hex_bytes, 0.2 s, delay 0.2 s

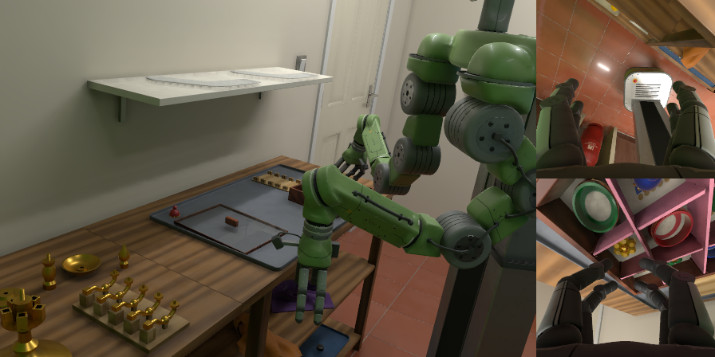R 365 589 1800, -14 93 35, -93 0 -36, 36, tips 18 -25 147, 18 27 147, -18 21 145, -18 -20 145. L 146 571 905, 0 100 0, 4 0 100, 126, tips 18 74 147, 18 -74 147, -18 -74 147, -18 74 147. Base. Camera 657, 4 33 94, 99 -11 0

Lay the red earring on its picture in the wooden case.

7DB7F97A1800800800B998008008008007F4805800800800800800800800800800800800800000800800800800800800800800800800800800800800800
